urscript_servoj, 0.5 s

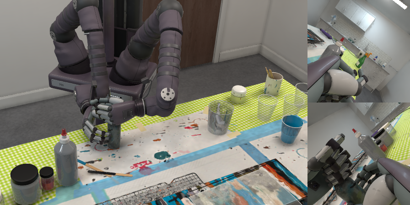R joints -61 60 -22 109 10 -57 85, 593 272 63, 27 95 -13, 96 -27 3, 39, tips 16 14 140, 22 68 141, 4 68 141, -12 67 136, -27 63 121. L joints 18 27 -7 92 76 76 -48, 576 194 146, -14 -97 -19, -98 17 -12, 0, tips 39 -73 114, 19 -35 67, 5 -31 68, -9 -29 60, -21 -27 57. Torso joints 425. Camera 1687 717 977, -80 -22 -55, -30 95 5
servoj([-1.0560, 1.0496, -0.3800, 1.9029, 0.1770, -0.9908, 1.4771]) # right
rq_move(168) # right
set_thumb([0.016, 0.014, 0.140]) # right
set_index([0.022, 0.068, 0.141]) # right
set_middle([0.004, 0.068, 0.141]) # right
set_ring([-0.012, 0.067, 0.136]) # right
set_little([-0.027, 0.063, 0.121]) # right
servoj([0.3181, 0.4743, -0.1214, 1.6067, 1.3236, 1.3189, -0.8423]) # left
rq_move(255) # left
set_thumb([0.039, -0.073, 0.114]) # left
set_index([0.019, -0.035, 0.067]) # left
set_middle([0.005, -0.031, 0.068]) # left
set_ring([-0.009, -0.029, 0.060]) # left
set_little([-0.021, -0.027, 0.057]) # left
set_torso([0.425])

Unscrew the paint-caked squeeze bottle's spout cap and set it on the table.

servoj([-1.0563, 1.0562, -0.3803, 1.9047, 0.1858, -0.9914, 1.4720]) # right
rq_move(201) # right
set_thumb([0.012, 0.057, 0.126]) # right
set_index([0.020, 0.040, 0.130]) # right
set_middle([0.005, 0.053, 0.135]) # right
set_ring([-0.012, 0.059, 0.133]) # right
servoj([0.3116, 0.3800, -0.1270, 1.7675, 1.4986, 1.1014, -0.9602]) # left
set_thumb([0.037, -0.074, 0.114]) # left
set_index([0.020, -0.034, 0.067]) # left
set_middle([0.005, -0.030, 0.068]) # left
set_ring([-0.009, -0.029, 0.061]) # left
set_little([-0.022, -0.034, 0.051]) # left
